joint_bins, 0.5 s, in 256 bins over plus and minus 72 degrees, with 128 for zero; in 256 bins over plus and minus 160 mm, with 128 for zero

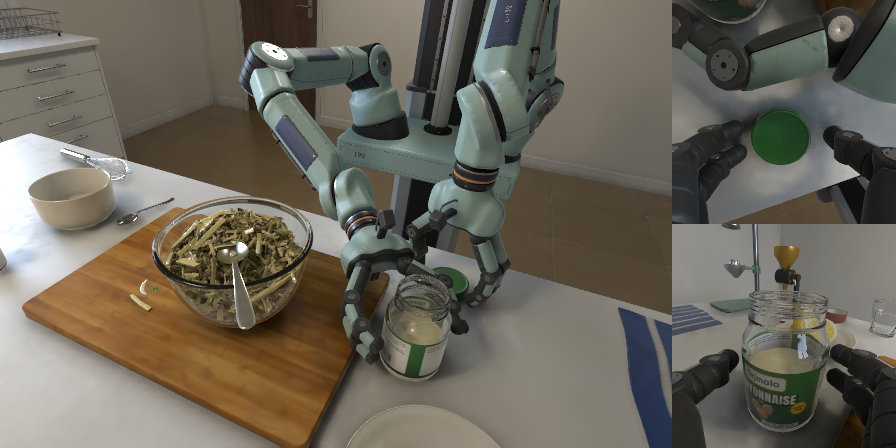R joints 14 75 44 86 -10 -27 43, 829 143 52, 72 66 -21, 68 -73 -1, 103, tips 0 -64 177, 15 62 178, -15 62 178. L joints -33 51 -41 84 -5 65 49, 660 161 27, 0 0 -100, -34 -94 0, 89, tips 0 57 176, 15 -55 178, -15 -56 178. Torso joints 494. Camera 1202 176 459, -77 -32 -56, -41 91 5

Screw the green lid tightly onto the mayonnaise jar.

128 128 128 128 128 128 128 174 128 128 128 128 128 128 128 128 128 128 129 128 128 129 127 128 151 128 128 128 128 128 128 128 128 128 128
